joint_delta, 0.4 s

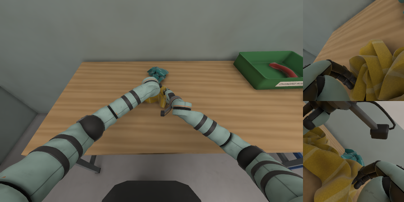R joints 40 29 -42 98 13 -64 70, 594 -86 28, 43 8 -90, 88 18 44, 43, tips 12 11 105, 18 67 105, 4 67 105. L joints 64 9 -44 63 49 -127 141, 604 79 14, 3 4 -100, -62 -78 -5, 37, tips 13 -14 104, 18 -64 105, 4 -64 105. Torso joints 224. Base. Head 0 42. Camera 154 -1 543, 63 0 -77, 0 -100 0

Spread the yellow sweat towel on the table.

R540501504475638431469489t500506500i500494500m500494500 L500500500500500499500490t500495500i500506500m500505500 B500500500 E500500
